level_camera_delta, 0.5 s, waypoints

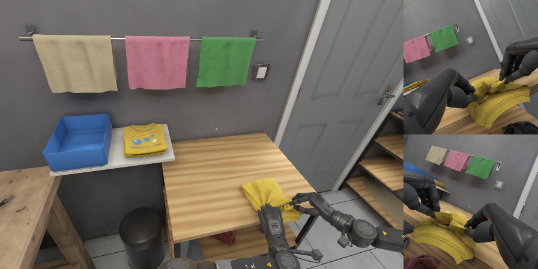R 410 686 516, -62 65 45, -31 -72 62, 0, tips 15 41 125, 22 52 126, 4 49 124, -12 47 122, -28 49 109. L 308 685 475, 18 65 74, 16 72 -67, 0, tips 14 -40 125, 22 -49 125, 3 -50 126, -13 -47 122, -28 -49 109. Base. Camera 731, 4 58 81, 100 -6 0

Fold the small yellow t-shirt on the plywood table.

R503512491509503506501t503530485i496480491m501493496r500501500l500501500 L504511491512497501500t505469485i497517492m502510494r500499500l500499500 B500500500
